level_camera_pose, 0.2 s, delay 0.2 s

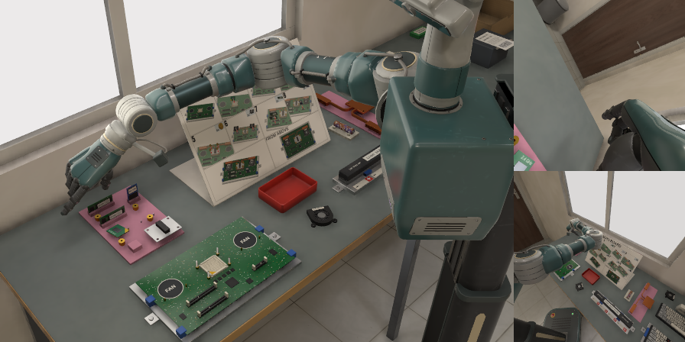R -376 868 989, -39 91 15, -56 -10 -82, 72, tips 15 -12 123, 15 106 124, 6 44 74, -10 40 66, -21 39 60. Base. Camera 1802, 0 63 78, 100 0 0
R406717497461591515444490418072t500500500i500500500m500500500r500500500l500500500 B500500500

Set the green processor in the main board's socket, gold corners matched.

R412724500482598511436497423072
